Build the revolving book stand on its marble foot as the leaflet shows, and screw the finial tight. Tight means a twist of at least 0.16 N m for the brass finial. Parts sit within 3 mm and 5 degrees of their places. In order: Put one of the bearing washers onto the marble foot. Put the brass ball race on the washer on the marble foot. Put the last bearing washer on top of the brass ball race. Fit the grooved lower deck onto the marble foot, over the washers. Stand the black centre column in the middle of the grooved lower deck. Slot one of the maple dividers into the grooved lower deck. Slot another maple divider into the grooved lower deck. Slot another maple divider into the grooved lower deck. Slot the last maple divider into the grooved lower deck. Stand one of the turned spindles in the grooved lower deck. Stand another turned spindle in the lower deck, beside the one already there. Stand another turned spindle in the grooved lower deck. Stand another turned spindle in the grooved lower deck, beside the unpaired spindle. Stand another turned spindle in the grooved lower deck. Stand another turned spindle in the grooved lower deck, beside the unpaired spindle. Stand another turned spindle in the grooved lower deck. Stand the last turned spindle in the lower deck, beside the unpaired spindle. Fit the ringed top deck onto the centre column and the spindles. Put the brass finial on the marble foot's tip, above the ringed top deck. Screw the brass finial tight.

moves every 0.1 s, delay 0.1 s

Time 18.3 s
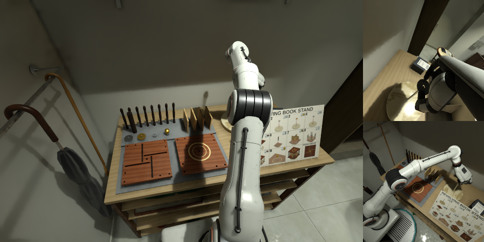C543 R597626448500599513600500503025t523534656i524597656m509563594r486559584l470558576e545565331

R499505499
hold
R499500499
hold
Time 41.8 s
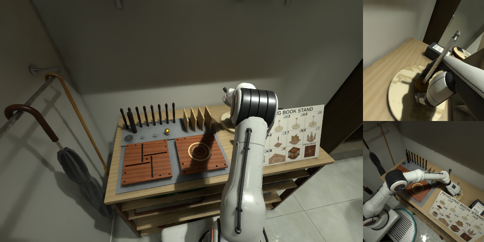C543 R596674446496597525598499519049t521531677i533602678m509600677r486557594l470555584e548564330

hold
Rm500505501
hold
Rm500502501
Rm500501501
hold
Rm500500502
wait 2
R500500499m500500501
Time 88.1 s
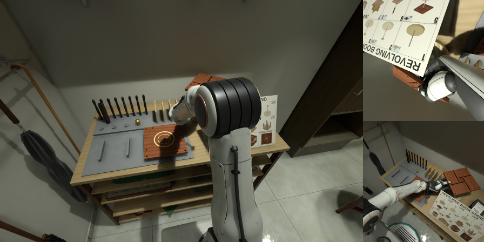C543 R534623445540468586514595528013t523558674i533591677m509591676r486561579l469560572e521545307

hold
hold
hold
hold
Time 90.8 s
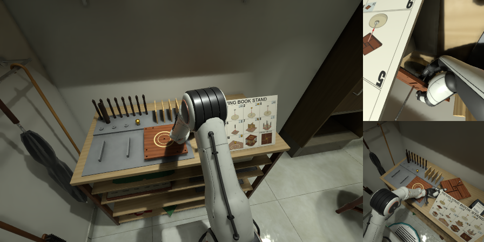C543 R534662445543476587511597521034t521539677i534594678m509594679r486558590l470556581e515562327

R500502499485500508500r500500503
R501500500487500507500r500499502l500500502
R501499500488500506500m500499499
R501500500489500506500
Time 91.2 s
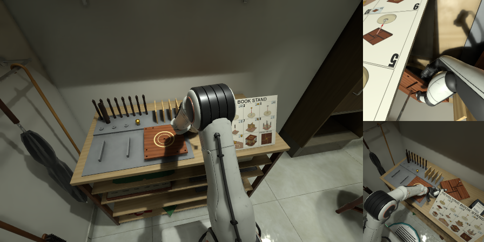C543 R534665444545499589501600501034t521539677i534594678m509594678r486557593l470556584e518557323

R501500501491500505500i499499499
R502500500492500504500
R502499500492500505500
R501499500492500505500
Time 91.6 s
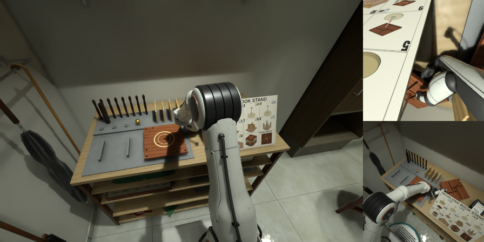C543 R534667444544515588494599487034t521539677i533594678m509594678r486557594l470556585e520555321

R501500500492500504500
R501501500492501504500m500500499
R501501500493501504500
R501502499492500504500i501499500
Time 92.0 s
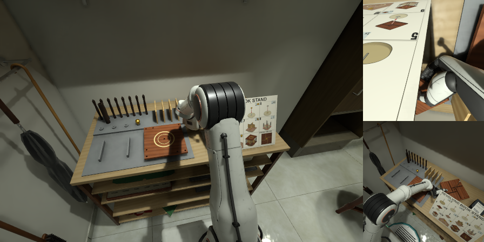C543 R534668445543528586487596475034t521539677i533594678m509594677r486557594l470556585e522554321

R501504498491500504500
R500505498492500504500m500499501
R498507496493500504500
R496506492496500503500i500499500
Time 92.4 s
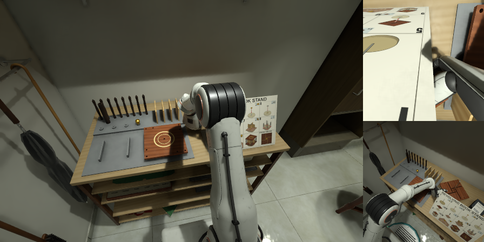C543 R533671444541541582482591464035t521539677i534594678m509594678r486557594l470556585e523556322

R495506487
R494503485
R494501485
R496499491i500501500m500501500
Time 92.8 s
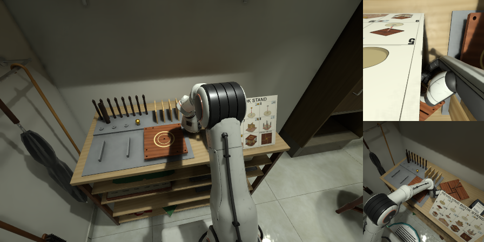C543 R531673439540543580480590461034t521539677i534593678m509594678r486557594l470556585e523555321

hold
R500500499
hold
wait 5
R492490498498502503500t500495500i500505500m500505500
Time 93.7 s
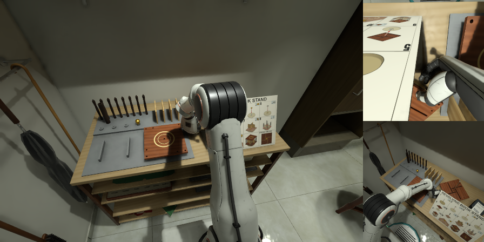C543 R530673437540544580480590461035t521539677i534594678m509595678r486557594l470556585e522554320

R481480497495504507500t500493500i500507500m500507500
R468472496493506510500
R460471494492508512500
R454474493493508512500
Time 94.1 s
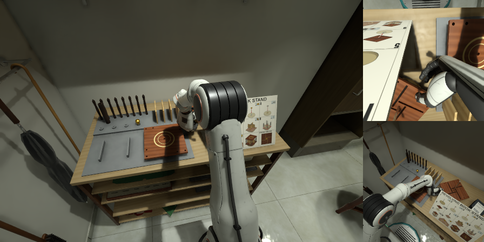C543 R522667436540552575470585457047t521533677i534600678m509601678r486557594l470556585e521552318

R453479492493508512500
R451483491494508513500
R452486491495507512500
R451489491495507512500
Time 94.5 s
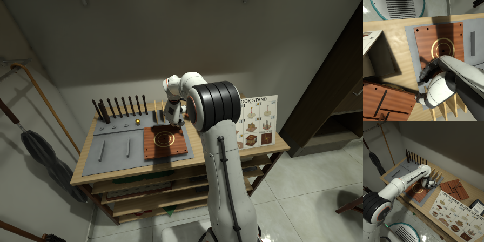C543 R501658432538567564450573454048t521532677i534601678m509601678r486557594l470556585e518553317

R451490491495506512500
R450490491496506512500
R452490491496506512500
R451490491496506513500
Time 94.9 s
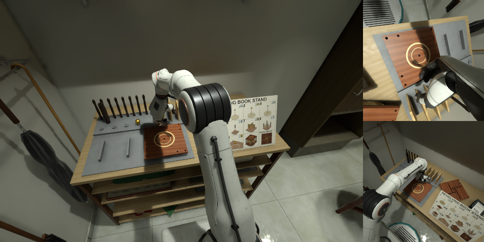C543 R479655427532577556434560455048t521532677i534601678m509601678r486557594l470556585e513555318

R451490491497506513500
R451490491497506512500
R451489492497506512500
R451488492498506512500
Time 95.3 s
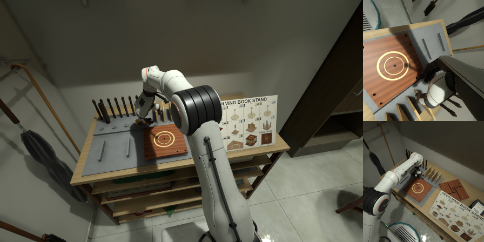C543 R457651423523585548421545459048t521532677i534601678m509601678r486557594l470556585e508557319

R451488491499505512500
R452489491499505511500
R452489491499505511500
R451489490499505511500
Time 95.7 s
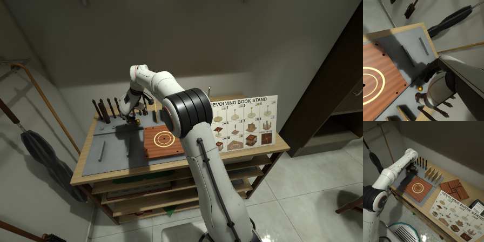C543 R435647419514589544411531465048t521532677i534601678m509601678r486557594l470556585e504559319

R452489490500504510500
R452489490500504510500
R452489490500504510500
R451489490500504509500
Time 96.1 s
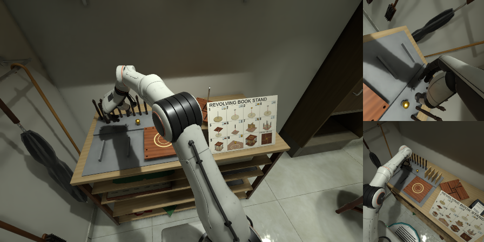C543 R413643415505591541406518472048t521532677i534601678m509601678r486557594l470556585e498562318

R450490489500504509500
R454490490501503509500
R459491491501503508500
R468492493501502506500
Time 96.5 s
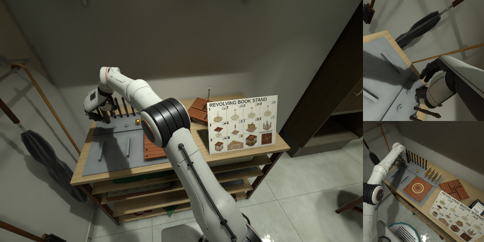C543 R392639411497591540403506477048t521532677i534601678m509601678r486557594l470556585e491566318

R478494495501501505500
R489496498
R497498499
hold
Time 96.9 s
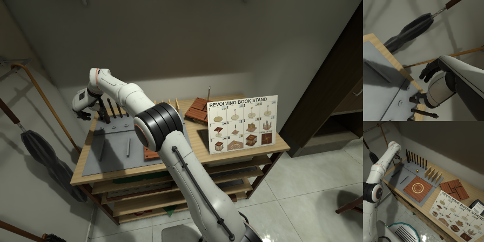C543 R381637409492591541402501480048t521532677i534601678m509601678r486557594l470556585e487569318

R501498499
hold
hold
B504500500
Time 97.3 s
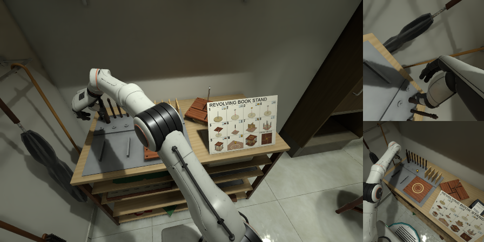C543 R381637409492591541402500480048t521532677i534601678m509601678r486557594l470556585e487569318

B516500500
B532500500
B545500499
B551501499
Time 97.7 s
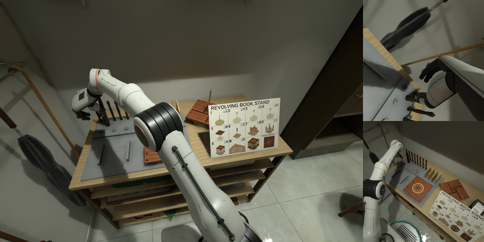C542 R381636410491590542402500480048t521532677i534601678m509601678r486557594l470556585e487568316

B550501500
B543500500
B530500500
B513500500
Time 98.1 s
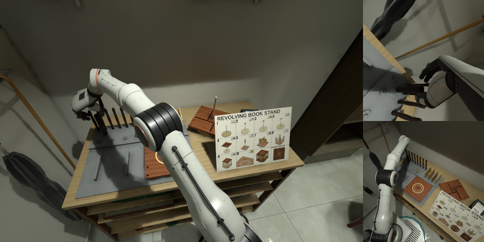C543 R381637409492591541402500480048t521532677i534601678m509601678r486557594l470556585e488569315

hold
hold
hold
hold
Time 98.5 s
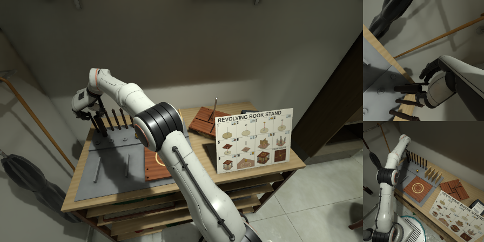C543 R381636409492591541402500480048t521532677i534601678m509601678r486557594l470556585e487568318

hold
hold
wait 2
R500498499
R499498500
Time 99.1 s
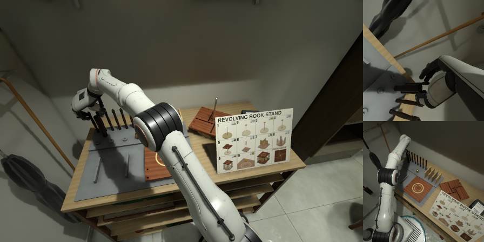C543 R381637409492591541402500480048t521532677i534601678m509601678r486557594l470556585e487569318

hold
hold
R501498499
hold
hold
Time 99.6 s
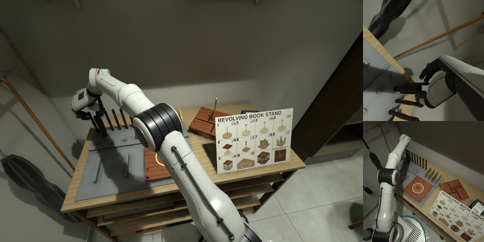C543 R380637410492591541402500480048t521532677i534601678m509601678r486557594l470556585e487569318

hold
R502499499
hold
R502498499
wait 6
R500509503
R498519507t500505500i499498500m500496500
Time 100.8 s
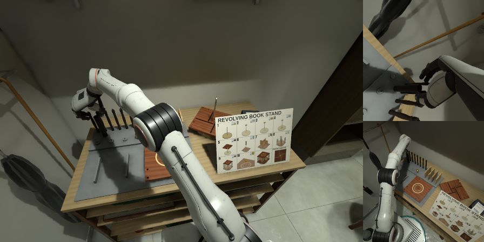C543 R381637409492591541402500480048t521532677i534601678m509601678r486557594l470556585e487569318

R497523508i499495500m500495500
R497518507t500506500m500494500
R499513505t500505500i500496500m500494500
R500510504t500504500i500496500m500494500
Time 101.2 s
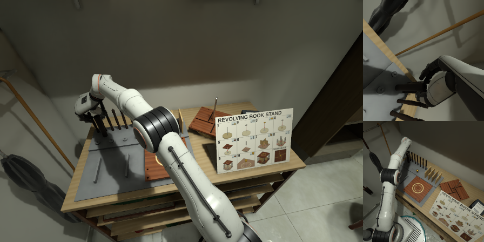C543 R379645413492591541402500480039t521537677i533597678m509596678r486557594l470556585e484575321

R501505502t500504500i500496500m500494500
Rt500505500i500496500m500494500
Ri500496500m500494500
Rt500505500i500496500m500494499
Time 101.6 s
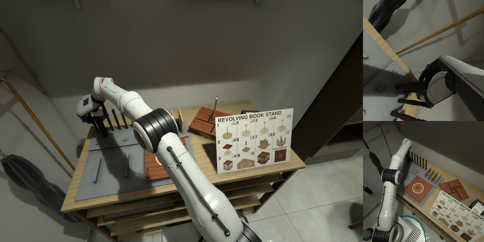C543 R379648414492591541402500480027t521542677i533592678m509589678r486557594l470556585e484577322

Rt500501500i500499500m500494499
Ri500501500m500494500
Rt500500499
Rm500495500
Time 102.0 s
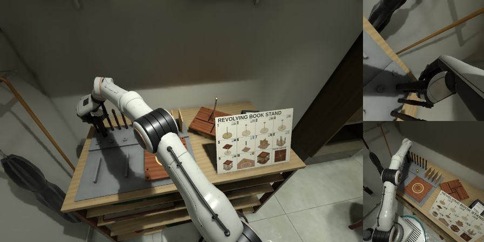C543 R379648414492591541402500480021t521544677i533591678m509581678r486557594l470556585e484577322

Rm500494500
Rt500504499i500498499m500498499
Rt501510498i500494499m500497498r500501497l501500497
Rt501512497i499494498m499498497r500500496l501501496
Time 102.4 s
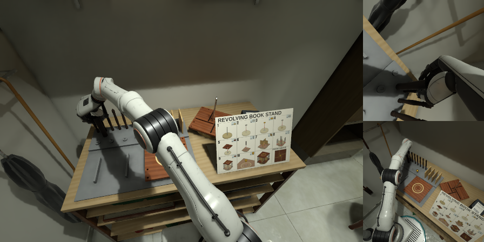C543 R379648414492591541402500480017t521545676i533591678m509575678r486557594l470556585e484577322

R501497499i499494499r500500496
R501488499m500498499r500500496l501501496
R501478499t500504499i500498500m500498500r500500496
R503473500500501500500t499495503i501500501m501501503r500500505l500499505
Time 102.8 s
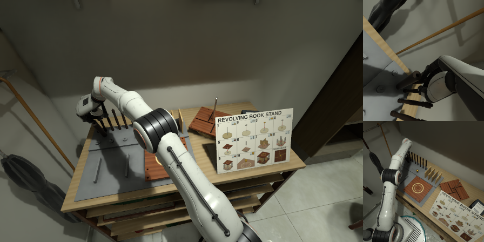C543 R379647414492591541402500480001t522556673i533585677m508572675r486557589l470557580e484576322

R507474500500502500500i501499501
R519475502500502500500t499497503
R532475503500502500500t500503501i500496500
R528482503500502500500t500505500i500496500
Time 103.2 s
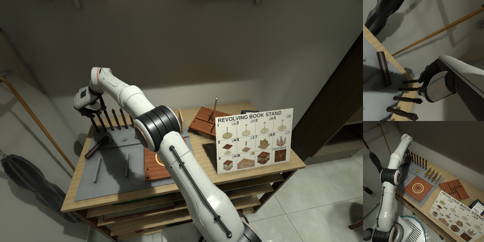C543 R382636415492591542402500482006t521552676i534584678m509574678r486557593l470556585e487572320

R512492500t500506500i500496500
Rt500505500i500496500
Ri500496500
Ri500496500
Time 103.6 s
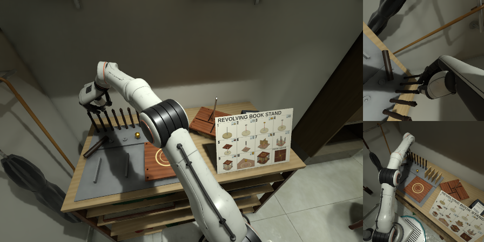C543 R389632416493591542401500483000t521558677i534579678m509574678r486557594l470556585e490567319

R502498499t500502499i499500500m500498499
Rt501512496i499496498m499494497r500500498l500500498
R501499499t502521492i498492497m499490495r500500496l500500496
Rt501513495i499495498m499493496r500500496l501501496
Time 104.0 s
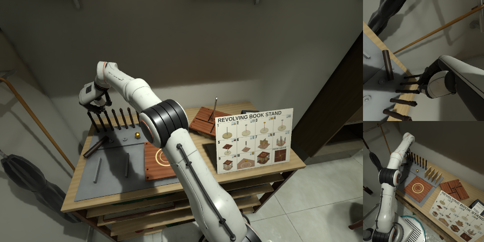C543 R389632416493591542401500483000t522560676i533576677m509573678r486557593l470556584e490567319

Rt500504499i500499500m500497499r500500496l502501496
Rt500501499i500501500m500498499r500500496l501501496
Rm499499499r500500496
Rt500502499m499499499r499501497l499501497
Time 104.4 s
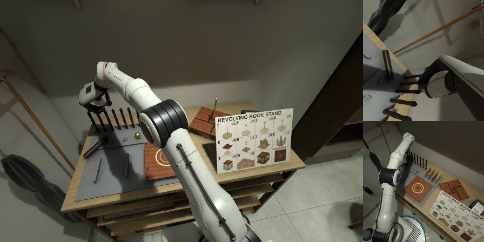C543 R389632415493591542401500483000t522560676i533576678m509573678r486557587l471557579e490567319

R500502496499502500500t500499500i500502500m500502500r499501499l500500499
R497508490496505501500t500488501i501510501m500512501r500500503l500499502
R493514483493508501500t500476501i501517501m500520501r500499506l500499502
R490519478491511501500t499476500i500519500m500522500r500500506l501497505
